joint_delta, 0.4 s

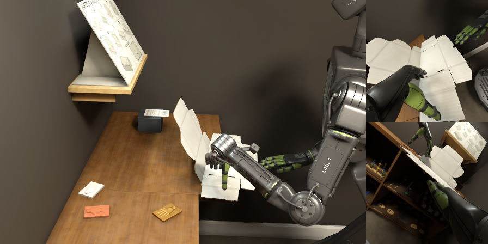R joints -54 10 -15 117 -45 -2 38, 197 -108 732, 40 13 -91, 86 29 42, 29, tips 56 104 74, 27 143 97, 5 153 102, -17 145 97, -40 123 85. L joints 13 28 -16 108 63 -81 -40, 404 141 853, -2 -10 -99, -37 92 -9, 96, tips 15 12 123, 21 -106 124, 4 -106 126, -13 -107 122, -28 -104 102. Torso joints 458. Base. Camera 205 1295 1593, 26 -87 -42, -95 -30 3

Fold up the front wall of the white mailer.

R548488501462503514500499t500500500i500500500m500499501r500500501l500500500 L618368357388369504520500t500500500m500500500 B500500500
